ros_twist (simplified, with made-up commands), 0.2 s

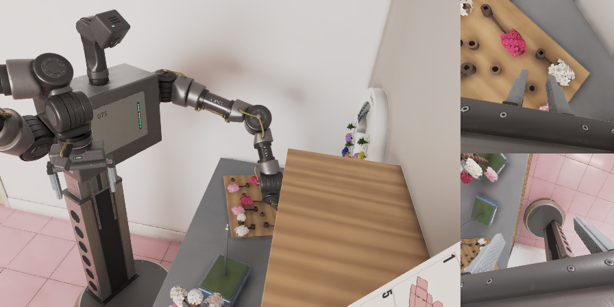R 362 -283 539, 0 0 -100, -60 -80 0, 110. L 572 470 83, 18 64 -74, 96 -27 0, 30. Base. Camera 1014 -626 1086, -48 69 -54, 80 60 5

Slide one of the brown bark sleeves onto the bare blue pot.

right_twist: {linear: {x: 0.000, y: 0.000, z: 0.000}, angular: {x: 0.00, y: 0.00, z: 0.00}}
right_gripper: {position: 0.110}
left_twist: {linear: {x: -0.002, y: -0.005, z: -0.051}, angular: {x: 0.00, y: 0.00, z: 0.00}}
left_gripper: {position: 0.030}
cmd_vel: {linear: {x: 0.000, y: 0.000}, angular: {z: 0.00}}
